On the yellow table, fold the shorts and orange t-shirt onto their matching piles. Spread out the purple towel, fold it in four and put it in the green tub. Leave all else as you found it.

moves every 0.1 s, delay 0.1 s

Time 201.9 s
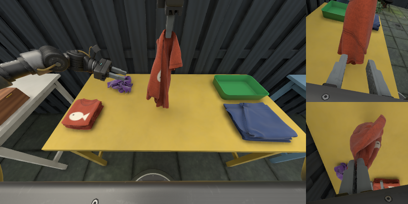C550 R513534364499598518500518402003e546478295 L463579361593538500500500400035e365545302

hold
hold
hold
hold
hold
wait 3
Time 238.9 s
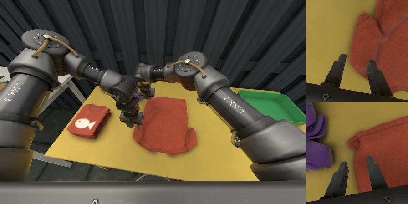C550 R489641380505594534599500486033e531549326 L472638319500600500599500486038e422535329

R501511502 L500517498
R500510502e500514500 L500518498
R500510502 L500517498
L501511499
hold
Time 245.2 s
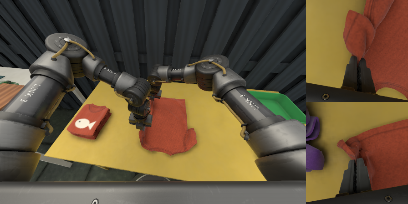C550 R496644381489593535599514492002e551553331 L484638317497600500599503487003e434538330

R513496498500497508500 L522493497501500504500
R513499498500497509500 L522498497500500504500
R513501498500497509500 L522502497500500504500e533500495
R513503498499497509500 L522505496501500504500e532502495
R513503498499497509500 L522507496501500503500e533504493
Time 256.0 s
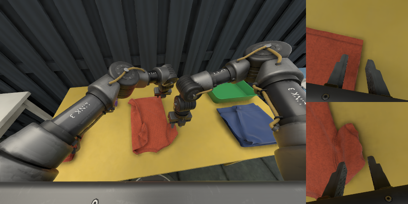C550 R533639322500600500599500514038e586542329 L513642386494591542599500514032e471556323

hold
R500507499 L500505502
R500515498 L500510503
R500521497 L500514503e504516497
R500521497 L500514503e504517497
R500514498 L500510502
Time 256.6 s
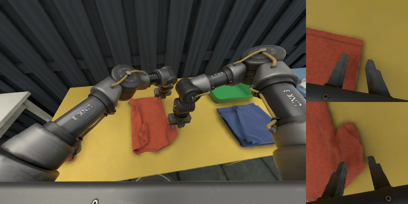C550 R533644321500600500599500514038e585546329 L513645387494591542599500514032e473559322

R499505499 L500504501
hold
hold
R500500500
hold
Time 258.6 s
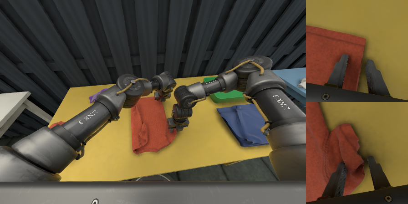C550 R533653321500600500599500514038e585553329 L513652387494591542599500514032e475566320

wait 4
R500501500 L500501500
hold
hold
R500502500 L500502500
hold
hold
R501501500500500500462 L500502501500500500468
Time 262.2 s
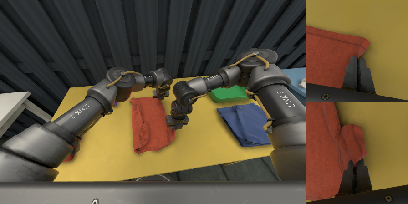C550 R529644320499600500599501515004e582547330 L511648387499591542599495512003e466561325

R484485498 L491492499499502495500
R481486497501500498500 L490492499499502494500
R480486497501500497500 L489493498499503494500
R479488497500500497500e469486501 L489494498498503493500
R478491496500500497500e465483499 L489495498498503493500
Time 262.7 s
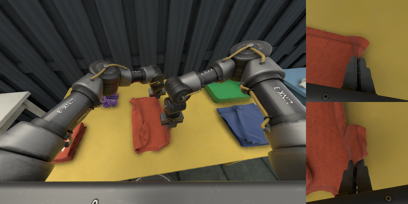C550 R521637319502600501599498515004e572542331 L507644386508591540599487509003e453557329

R478494497500500497500e465481498 L489497499499503492500
R478497496501500497500e464486497 L489498498499503492500
R478500497501500497500e466495497 L488500498499503492500
R478503496501500496500e468503498 L488502498498503491500
R478506497500500496500e468506497 L488503499498503491500
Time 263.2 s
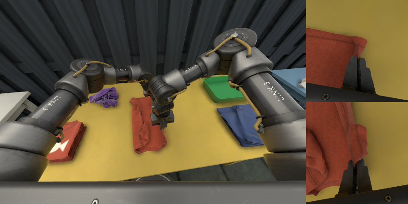C550 R510635317507600501599492515004e556535330 L501643386522590537597475505003e437557331

R478508497500500497500 L489503499498503491500
R480510497501500496500 L490505498499503490500
R482510497501500496500 L490506498499503490500
R484512497501500496500 L491507498499503491500
R486513498501500497500 L492507499499503492500
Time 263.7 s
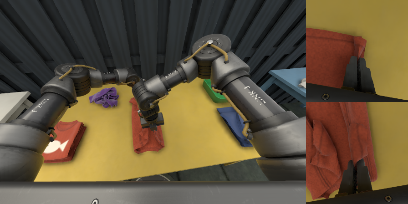C550 R500638316514599502598486515004e540538328 L496645385537587534592460501003e422561330

R489514498501500497500 L494508499499502493500
R491513499501500497500 L495507499500502494500
R493511499 L497506499500501495500
R495508499500500498500 L498504500500501496500
R498504499 L499502500
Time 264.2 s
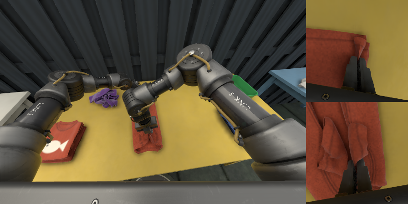C550 R495645315519598503597481514004e531544326 L493648384547582531587451498003e414566328

hold
hold
hold
hold
hold
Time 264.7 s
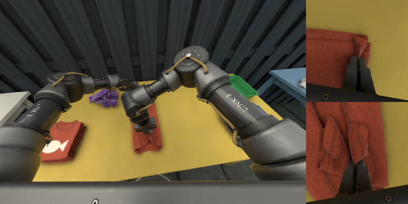C550 R494646315520598503597480514004e529545325 L493649384549581531586449498003e413567328

hold
hold
hold
R500500500
hold
R500500500500500500522 L500500500500500500523
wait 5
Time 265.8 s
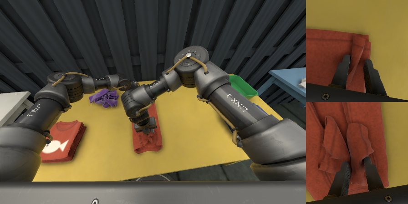C550 R494646315520598503597480514026e529545325 L493649384549582531586449498026e413567328

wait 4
R499494500500500501500 L498494499500500502500
R498487500500500502500 L496487497499499504500
R497478499500501503500 L492479495499499506500
R498473499499501504500 L489474494499498508500
R501471501500502506500 L483473491498497509500
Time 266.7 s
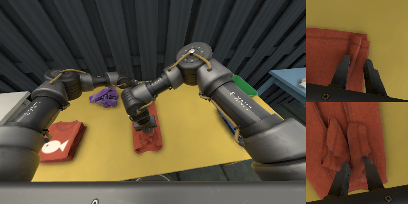C550 R493641315518598503597482514026e531541325 L491645383545584531588453499026e413563328

R506474504500503506500 L478475490497495508500
R514477510502507506500e532476505 L471478488496491506500e486474497
R521479516503511506500e536471503 L467480486495488505500
R528481522504514507500e542474502 L463483485493485503500
R532483525504516507500 L462484484493483501500
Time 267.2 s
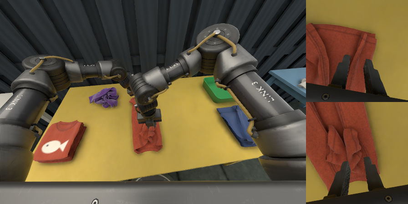C550 R498629318508600504600492505026e544530327 L479633378531590531592464512026e407550327

R533486528504518507500 L462485484493482501500
R531488528503517507500 L464485485493482501500
R528489528503516507500 L466487485494483501500
R526489528502515507500 L467487486494484500500
R524489529502514507500 L469487486494485500500
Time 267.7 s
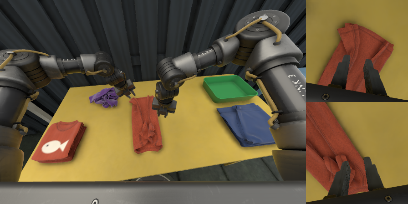C550 R513622332498600509597504477026e568525328 L461626371521593528585468542026e395544323

R524490532502514507500 L470487486494485500500
R523492534501514507500 L472487486495485501500
R522493534501514506500e531500493 L473488487495485501500
R520494533501513506500 L475490489495486500500
R517495530501512505500 L478492490496487499500
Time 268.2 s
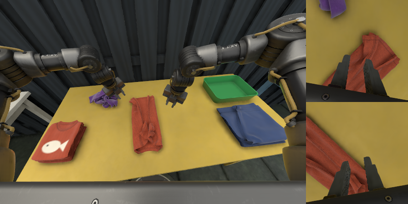C550 R524618347489599513588516454026e587526325 L447619364514596525571473565026e385540318

R513497523500509504500 L483494492497490500500
R509498517500506503500 L488496494498493500500e494493495
R505499510500503502500 L494498497
L498499499
hold
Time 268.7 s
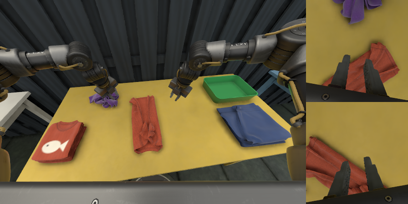C550 R530616358484598515579522443026e594527324 L439617360511597523560475576026e381537314

hold
R496501504500503501510 L502500503499497499514
R491502509499506502500 L505501507499494498500
R484504515498510503500 L508504512498490496500
R479505521497513504500 L510506516497488495500
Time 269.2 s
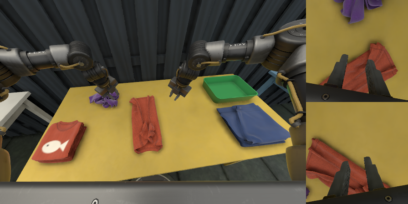C550 R529617360483597515577523440033e592528325 L440617362512597522557475578040e382538315

R475508524496514505500 L512508519497486494500
R473509526496515505500 L513510520497485494500
R474512525496515505500 L513512519496484494500
R475512524496515504500 L513512518496485494500
R476514523496515503500 L513514517496485495500
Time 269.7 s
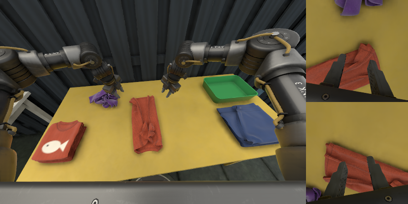C550 R517621371479597513559523422036e580535329 L446621370516597520535476591040e388542319

R475515523496515503500 L513515518496485496500
R476516523496515503500 L513516517495486496500
R477516522496514502500 L513516517495486496500
R478518521495514501500 L513518516495486497500
R479521520495514501500 L513520515495486498500
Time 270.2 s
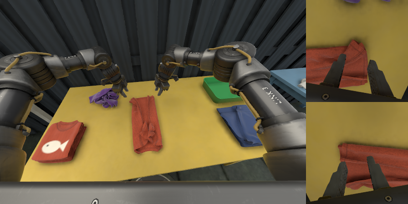C550 R505628382478597510536518408036e562544331 L452628379519597516509482598040e398549324

R480523519495513501500 L512522513495487498500
R483524517495512501500e435531485 L511522512495489498500
R487520514496509500500e443531482 L508518510497492499500
R490512510498506500500e460528484 L506514506498494499500
R494504505e480517491 L503507503
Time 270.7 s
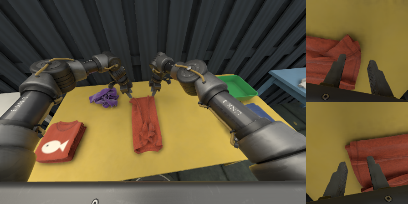C550 R496639390478597506516509402036e533558326 L458638385519598511489491599040e411556328

hold
R500500501 L501500500500500500500
hold
hold
hold
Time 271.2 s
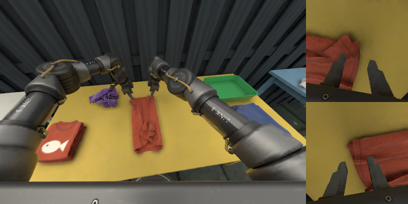C550 R495640392478597506514509401036e528562324 L458640386519597511486492599040e413557329

R501500500 L501499500
R502500499 L502499499 B501500502
R503500498 L503499499 B502500504
R503500497500501500500 L503500498 B503500507
R504500497 L504501497500501500500 B503500508
R505500496500501500500 L505500497 B504500509
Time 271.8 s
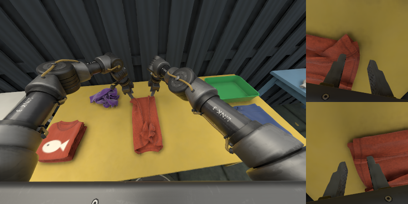C550 R496640392478597506513509401036e528561324 L459640386519597511486491599040e413557329

R508499495500501500500e502500501 L508500497500502500500 B504500510
R510499495500502500500e499502499 L510500498 B504500510
R511500495e496504497 L510500498500502500500 B503500508
R511500496499502499500e493504498 L510500498 B503500507
R510500496e492504497 L509499499500502500500 B502500505
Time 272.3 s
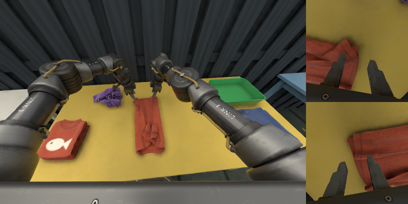C550 R499640390478597507511509401036e529562324 L463640385520597511489492599040e415557329

R508500497500501500500e494502497 L508500500 B502500503
R507500498500501500500e496501499 L507499500
R506500499500501500500e498500500 L506500500500501500500
R505499500 L504500501
R503499500 L503499501
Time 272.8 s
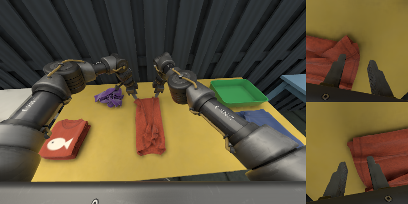C550 R503640389478597507509509401036e526563323 L467640385520597510491492599040e418557330

hold
hold
hold
R498504503498500500500e519497508 L501506499498500500500
R497510503496500500500 L503511498495500499500
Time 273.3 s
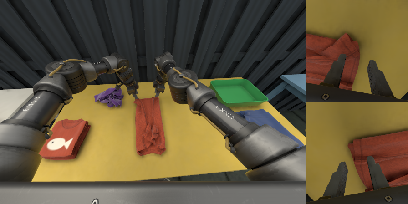C550 R504640389478597507509509401036e527563323 L467640385520597510491492599040e419557330

R500518500493500500500 L504516498493500499500
R500520501492500500500e505510500 L505517498493500500500
R500514499493500499500e500508500 L503513498495500500500
Re502503500
hold
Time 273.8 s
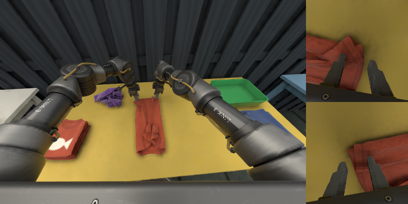C550 R504647390480598497509499400036e533565325 L469647384521598501491501600040e429561330

hold
hold
R500501500 L500501500
R500503500e501500501 L500503500
R499505499e503501500 L500505500
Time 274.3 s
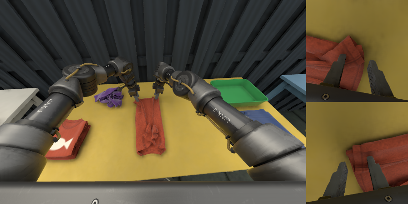C550 R504647389479598496508498400036e533565326 L469647384521598500491502600040e430561331

R499506499500500501500e499505500 L500506500
R499505499e499507498 L500506500
Re497506498 L500506500
R500501500 L500505500
L500503500
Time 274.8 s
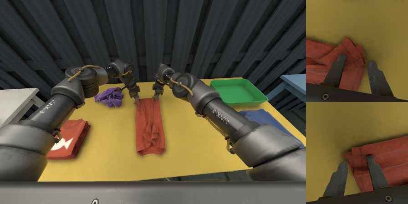C550 R503649389479598496508498400036e533567325 L469650384521598500491502600040e431563330

hold
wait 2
R499500500 L500501499
R499502500 L500502499
R499503499 L500503500
R499503499 L501503500
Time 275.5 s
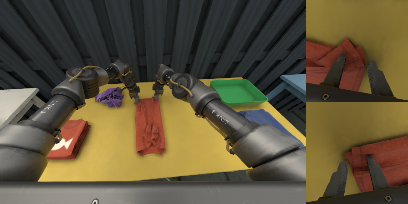C550 R503650389479598496508498400036e533568325 L469651384521598500491502600040e431564330

R499502499
L501502500
hold
R500500499
hold
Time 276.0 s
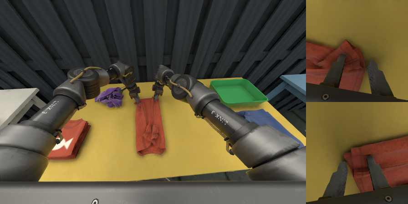C550 R503651389479598496508498400036e533568325 L469652384521598500491502600040e432565330

hold
R500500500500500500490 L500500500500500500460
R500501500500500500490
R500502500500500500490
R499503499500500500490 L500501500
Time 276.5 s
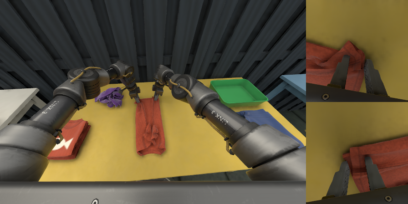C550 R503651389479598496508498400026e533568325 L469652384521598500491502600020e432565330

R499503499500500500490 L500502500
R499502499500500500490
R500500500500500500490 L501502500
R500500500500500500492
R500500500500500500495
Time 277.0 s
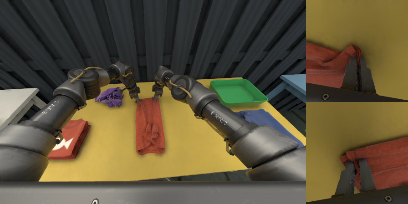C550 R502652389479598496508498400010e533569325 L469652384521598500491501600004e432565330

L500502500
R501501501
L500503500
hold
hold
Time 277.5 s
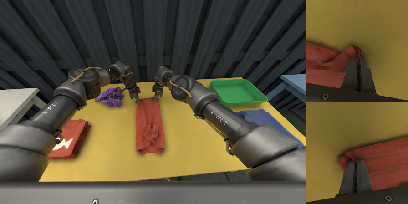C549 R503652389479598496509498400003e533569325 L469653384521598500491501600004e432565330

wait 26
L500502500
hold
L500503500
hold
hold
hold
hold
hold
hold
hold
hold
hold
hold
hold
R501497499501500500500 L501499498
R501493497 L501493495
R502486492502500500500 L501486491502501500500
R503480487503500499500 L501479488503501500500
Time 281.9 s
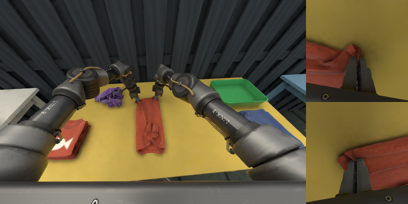C550 R503651388478598497508499400003e534567325 L470652383521598500491501600004e430564330

R503473483504499499500 L502475484504500500500
R504472482504499500500 L504473483504500500500
R505473481504499501500e551474508 L504474482504500500500
R505474480504500502500e547476504 L504475482504500499500
R504475479504500503500 L504476481504500499500
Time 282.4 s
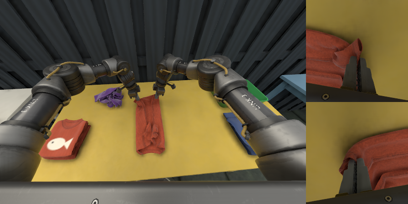C550 R504639381479598504509506401003e555552331 L471640376520598507491495599004e415559329

R504476479504500503500 L504476480505501498500
R505478478504500502500 L505478479505501498500
R505479478504500502500 L505479479504500499500
R505480477504499502500 L505479479504500499500e488485497
R505480477504499502500e515493497 L505480479504501499500e490479497
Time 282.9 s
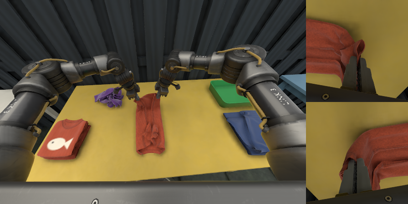C550 R507628370475596511509514401003e574545331 L473629367523596515491487599004e405555327

R505482477503500502500e521488495 L505482478504501499500e491481497
R504484478503500502500 L504484479503500499500e493486497
R504487482503500501500 L503488483503500500500e495488498
R502491486 L503491488e497490499
R501495493 L502495493501500500500e501494500
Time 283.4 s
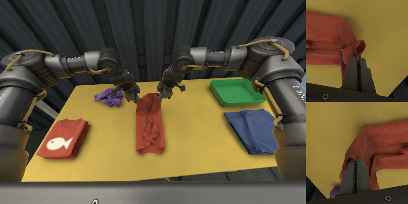C550 R509619360473595517509521403003e584539329 L475620357524595521492480598004e401546326

Le501497500
hold
hold
L500500500
hold
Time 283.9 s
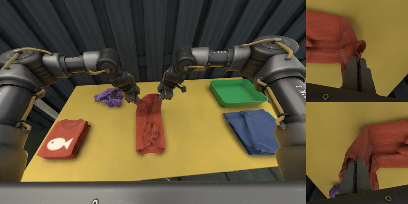C550 R509618358473595518509521403003e585538328 L476619355524595522491480598004e401545325

B496500500
B484500500
B468500500
B455500500
B449500500
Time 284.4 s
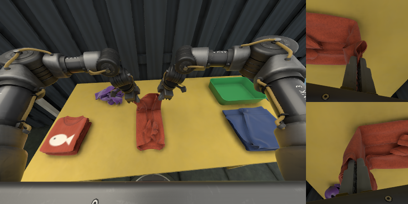C550 R509619357473595517509520402003e584538328 L476620354524595521491481598004e401545325

B451500499
B457500499
B472500500
hold
hold
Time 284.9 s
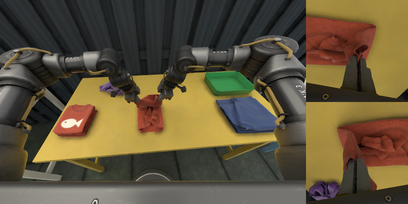C549 R509618359473594518509521403003e584538331 L476619356524594522491479597004e401545328

hold
hold
hold
hold
hold
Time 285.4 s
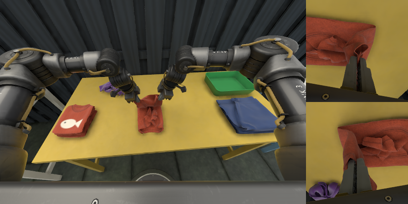C549 R509618358473595518509521403003e584538329 L476619355524595522491479597004e401545326

hold
hold
hold
R501501496501500500500 L501501496501500500500
R502504493502500500500 L501503493502500500500
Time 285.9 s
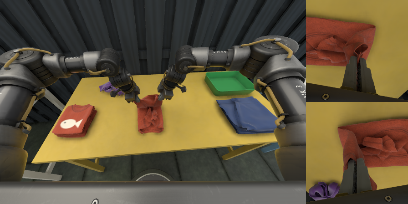C550 R509618358473595518509521403003e584538329 L476619355524595522491480598004e401545326

R503507488503500501500 L502507488504500500500
R503509484504500501500 L503509485505500500500
R504512481505500501500 L504512482505500501500
R504513480506500500500 L504512481505500501500
R504515481506500500500 L503514481506500501500
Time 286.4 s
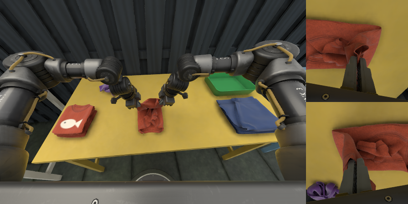C550 R511623351472593524508527404003e588541328 L477624348523593528491473596004e401547326

R503515482505500501500 L503515482506501500500
R502516482505500501500 L503515482505501500500e508504504
R502516483505500500500 L502515483505500500500e511497505
R502517483505500500500 L502516483505500501500e514501505
R502518484505500500500 L502516484505500501500e514510505
